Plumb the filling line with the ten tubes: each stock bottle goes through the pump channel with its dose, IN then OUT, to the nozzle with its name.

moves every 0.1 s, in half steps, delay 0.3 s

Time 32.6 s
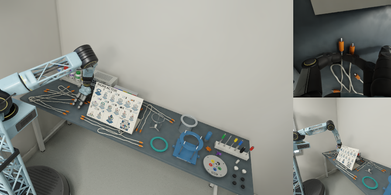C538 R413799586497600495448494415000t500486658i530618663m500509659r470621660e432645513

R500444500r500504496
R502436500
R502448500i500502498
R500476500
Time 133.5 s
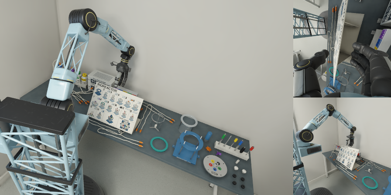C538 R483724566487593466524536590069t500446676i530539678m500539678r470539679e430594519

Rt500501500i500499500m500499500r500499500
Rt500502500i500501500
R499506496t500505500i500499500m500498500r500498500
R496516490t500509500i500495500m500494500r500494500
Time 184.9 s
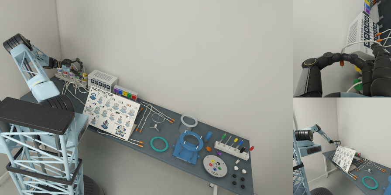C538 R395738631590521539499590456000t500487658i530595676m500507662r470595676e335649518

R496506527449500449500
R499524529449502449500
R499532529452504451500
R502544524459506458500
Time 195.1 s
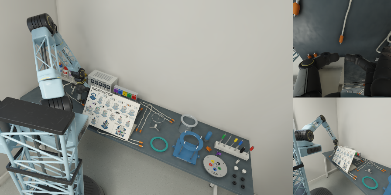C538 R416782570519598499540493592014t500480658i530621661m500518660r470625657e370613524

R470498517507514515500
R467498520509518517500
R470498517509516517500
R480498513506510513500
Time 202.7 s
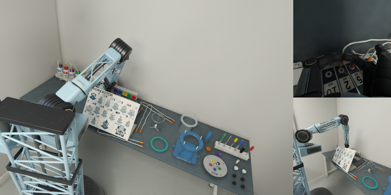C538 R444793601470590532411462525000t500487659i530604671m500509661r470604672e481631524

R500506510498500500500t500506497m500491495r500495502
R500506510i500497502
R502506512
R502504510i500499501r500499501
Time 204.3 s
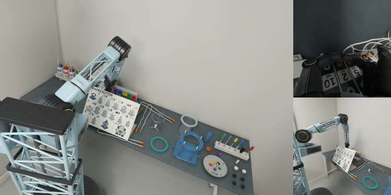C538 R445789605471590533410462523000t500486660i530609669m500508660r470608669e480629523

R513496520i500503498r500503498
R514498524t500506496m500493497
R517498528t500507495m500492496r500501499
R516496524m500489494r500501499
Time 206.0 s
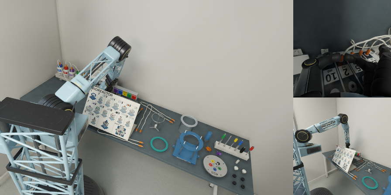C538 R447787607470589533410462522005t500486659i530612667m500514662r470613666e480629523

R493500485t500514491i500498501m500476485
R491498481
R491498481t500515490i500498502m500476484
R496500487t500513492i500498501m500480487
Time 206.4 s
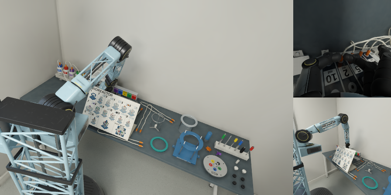C538 R446787606471589534410462522004t500485660i530610668m500513663r470611668e481628523

R499500494t500511493i500497502m500483489r500499500
Rt500508495i500495503m500487492r500498501
Rt500506496i500498501m500491495r500498501
R502500500t500504497i500502499m500494496
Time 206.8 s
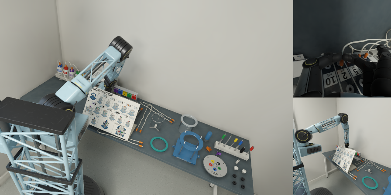C538 R445787603471589534410462522000t500487659i530608670m500509661r470610668e482627521

R502506500496500501500i500505497r500501499
R500512502490502504500i500506496r500503498
R496516503488504504500m500493497
R496516503490506502500i500502499r500502499
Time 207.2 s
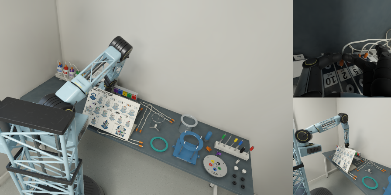C538 R445787603470589534410462522000t500487659i530606670m500509661r470608669e482627521

R501512504492504501500
R499506508i500499501m500493496r500499501
R502506510t500505497i500496503m500492496r500497502e487504508
R499506508i500494504m500491495r500495503
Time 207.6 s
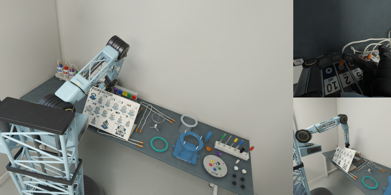C538 R444790603469591528412462528000t500487659i530611667m500509661r470611667e477629525

R500504510t500506497i500493504r500494503
R502504510i500494503r500493504
R503496508506498497500t500504497m500493496r500494503
R505486505510496496500i500500499r500499501
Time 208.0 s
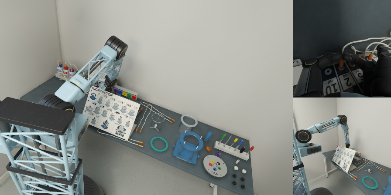C538 R444792605469591527412462529000t500487659i530607670m500509661r470608670e475630527

R507478505512496496500i500504498r500503498
R507476507512496496500t500505497i500506497r500506497
R508482509508496497500t500506496m500492496
R508490509504498499500t500507496m500490495
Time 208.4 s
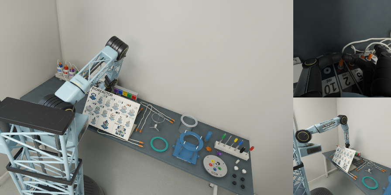C538 R444791605470591530411462525000t500486659i530603672m500509661r470603672e476630526

Rt500508495
Ri500499500m500489494
Rt500509494i500498501m500488493
hold
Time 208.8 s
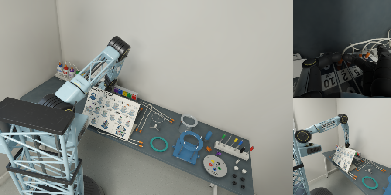C538 R445789605470590532410462522001t500485660i530608669m500510661r470608670e479629524

R508496511t500510494i500498501m500487493r500499501
R510496515t500510493i500501500m500486492r500500499
R515496520t500511493i500502499m500485491r500502498
R518498523i500504498
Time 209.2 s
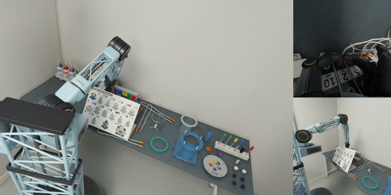C538 R445789605470590533410462522001t500485660i530607670m500510661r470608670e480629524

R519498527t500511493m500484490
R517496528t500511493m500483489
R514492524
R516486522t500512493i500500499m500481488
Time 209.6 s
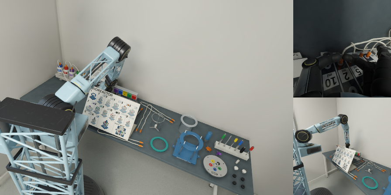C538 R446789606470590532410462522001t500486659i530609669m500510661r470610668e480630524

R518480521t500513492r500499501
R518482521i500499500m500480487
R516488522t500514491i500499501m500479486r500498501
Rm500478485r500498501
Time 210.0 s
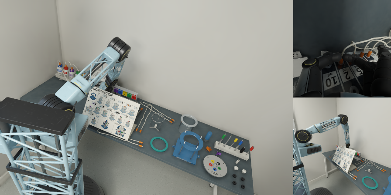C538 R446789607470590532410462522000t500486659i530610668m500510662r470610668e480630524

R514490522t500515490i500498501m500477484
hold
Rt500516489i500498501m500476483r500499501
Rm500475483r500498501
R508492513502500500500t500512491i500502499m500480486r500502499
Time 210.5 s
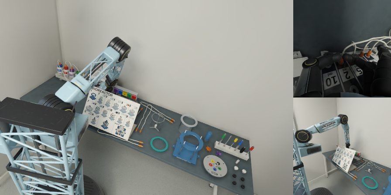C538 R446789607470590532410462522000t500487660i530608669m500510662r470608669e480630524

R502498502500500500500t500503495i500510493m500493493r500510493
R501498496t500495498i500516488m500505497r500517488
R501496496t500493499i500515489m500508498
R499496496500498500500t500493499i500508494m500508499r500509493
Rt500496500i500504497m500506500
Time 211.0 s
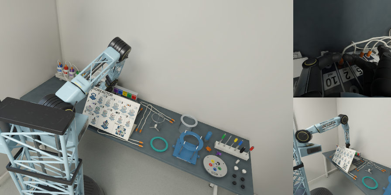C538 R446789607470590532411461523001t500486659i530612667m500511661r470613666e480630524

Rt500499500m500502500
Rm500499500
R500498498m500499500
R505484491
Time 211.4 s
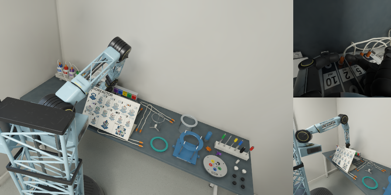C538 R446789606469590532410462522016t500480658i530624657m500519660r470624658e480630524

R509466482
R510442474498504500500
R507426468496508501500
R494410473492516503500e456410469
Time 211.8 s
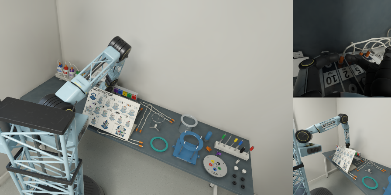C538 R446788605469590532410462522015t500480658i530625657m500518660r470624658e480628523

R480398479489524506500e425398474
R469392481485532507500e399394474
R460396478481540507500e384398474
R455420475479546507500e383418480
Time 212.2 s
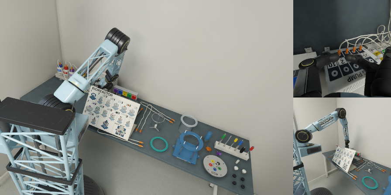C538 R447773599471590532412461529015t500480658i530625657m500518660r470624658e477614516

R453448473477550506500e387440490
R453462475477550506500
R458448476481546505500e409452476
R460432476485544505500e419448461
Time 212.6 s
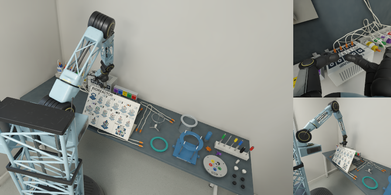C538 R439751594475593528430462561015t500480658i530625657m500518660r470624658e455593510

R461430474484544503500e416450459
R460442476484544503500e413460465
R458454476482544503500e414470469
R455480475482550503500e418484481
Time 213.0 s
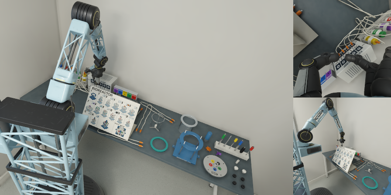C538 R430739588480595524458469585015t500480658i530625657m500518660r470624658e436582505

R451512472484556503500e419500499
R446542468484560501500e418514517
R444560467482564501500e415524528
R444570465484566499500
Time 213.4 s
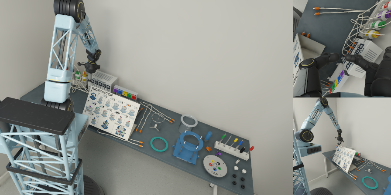C538 R421732583485597519492479598015t500480658i530625657m500518660r470624658e419575498

R441576463486568498500
R439576463488570498500
R441576463489570496500
R441576463489570496500
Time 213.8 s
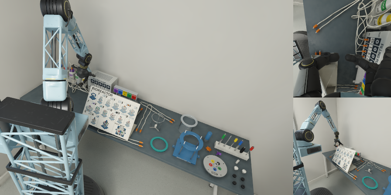C538 R409745576492599513539491592015t500480658i530625657m500518660r470624658e401580503

R439576463491572493500
R444572465493568493500
R448564468495558493500
R459554474497548494500
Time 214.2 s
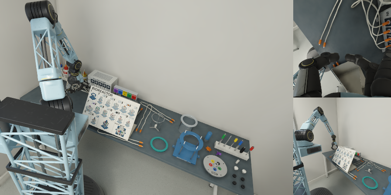C538 R398759569498600507576496565015t500480658i530625657m500518660r470624658e379591509

R469544481497538496500
R480532487499526496500
R491516493500512498500
hold
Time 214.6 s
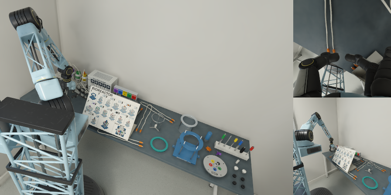C538 R386775561506600502597494522015t500480658i530625657m500518660r470624658e358604509

hold
hold
R491502495502490498500
R484506490503480495500
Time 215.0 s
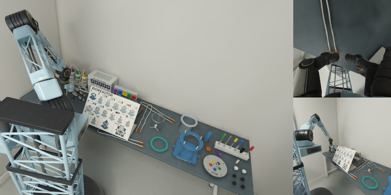C538 R384778560507600501599493514015t500480658i530625657m500518660r470624658e352609509

R477508485503472493500
R473510486505468491500
R471510486504466489500
R471510484502466489500
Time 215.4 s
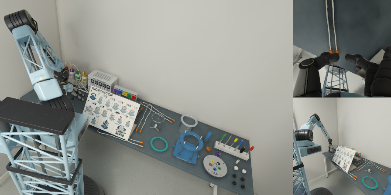C538 R382778559509600503597491523015t500480658i530625657m500518660r470624658e351608508

R477508485503472491500
R484506490503480493500
R493502495501490496500
R498500498500496498500
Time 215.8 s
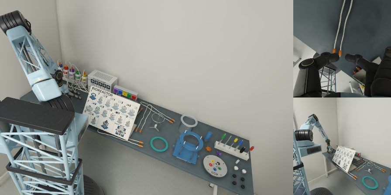C538 R376781556515599508587483546015t500480658i530625657m500518660r470624658e345609504

R500500500
hold
R500502500500500502500
R498516498497498505500
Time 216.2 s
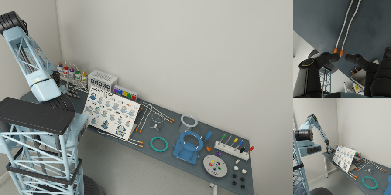C538 R374781555517598510583480552015t500480658i530625657m500518660r470624658e342610501

R497534496493498509500
R493548495492496513500
R493552495492496515500
R497550496494498511500
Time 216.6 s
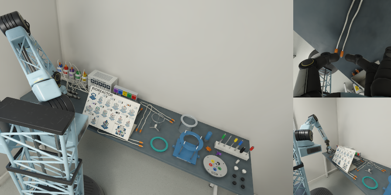C538 R374784555515599509583483553015t500480658i530625657m500518660r470624658e344610503

R498542498497498507500
R498534498
R500526498t500501500m500499500
R502516500t500505500m500496500
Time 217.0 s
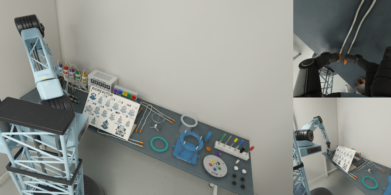C538 R373794554507600504583492556015t500480658i530625657m500518660r470624658e356615517

R500510500
R500506500m500496500
Rt500503501m500496501
Rt500503501m500496501
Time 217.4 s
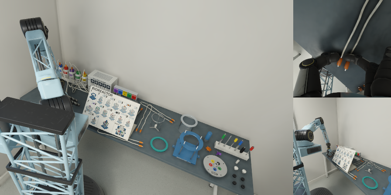C538 R373799554506600504583493556011t500482658i530625657m500516660r470624658e360619522

Rm500496501
R500506500t500498500m500495500
Rt500499500m500499499
R500506498t500502499i500498502m500495497r500499501
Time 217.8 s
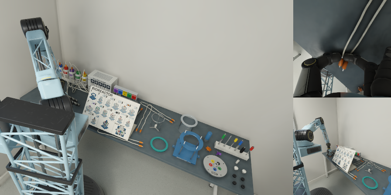C538 R373799554506600504583493556004t500486658i530625657m500513660r470624658e360619522

Rt500505498i500494505m500491495r500495504
R498506498t500507497i500493506m500489494r500491508
Rt500504499i500492506m500493497
R502504500t500501500i500492506m500497499r500492506
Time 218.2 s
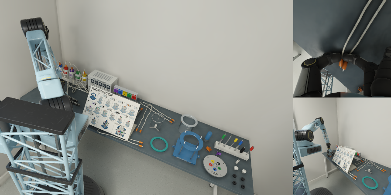C538 R373799554506600504583493556001t500487657i530624658m500511659r470624658e360619522

R502494500i500495504r500498501
R500480500i500498501r500501499
R500460500t500502499i500501499r500502498
R500444500i500503498r500502498
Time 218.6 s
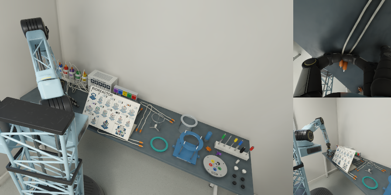C538 R373799554506600504583493556000t500488657i530615664m500510659r470615665e360619522

R500454500i500504497r500502499
hold
Rr500501499
Ri500501499r500502498
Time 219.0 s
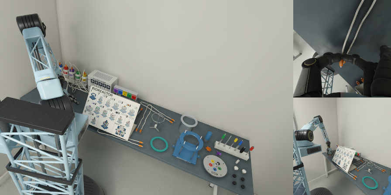C538 R373790554505600504583493556000t500487657i530616664m500510659r470615664e359613517

Rr500503497
R502488500
R500468502
R502450510508504499500
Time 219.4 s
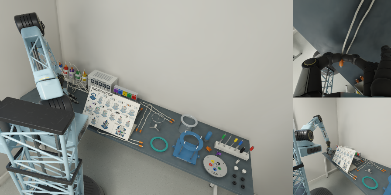C538 R372790554506600504583493556000t500487657i530617663m500510659r470615665e358611516

R502440526520508499500
R503446544530512499500
R505456558540516498500
R507466566546518497500e557476513
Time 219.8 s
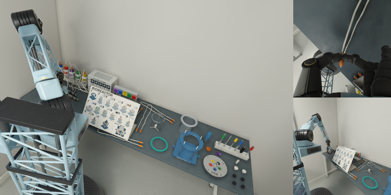C538 R373784555506600506583492555000t500487657i530617663m500510659r470615665e357607511

R504464576553520500500e550490520
R504462586559522503500e521506519
R501458593563522504500e501522520
R501458595563522504500e490536526
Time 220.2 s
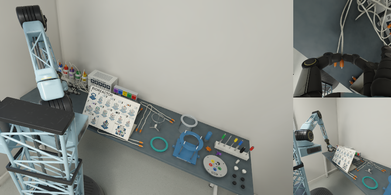C538 R374773569511593536589475538000t500487657i530617663m500510659r470615665e366599509

R504458597561520504500e480546530
R504458601559520505500e473556531
R504460599556518505500e469562531
R504460601554518505500e467568532
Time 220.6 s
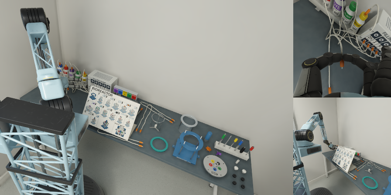C538 R375763590517569570594467510000t500487657i530617663m500510659r470615665e367602513

R505460603551518504500
R504460601549516504500
R505460603547514502500
R506462602545514503500
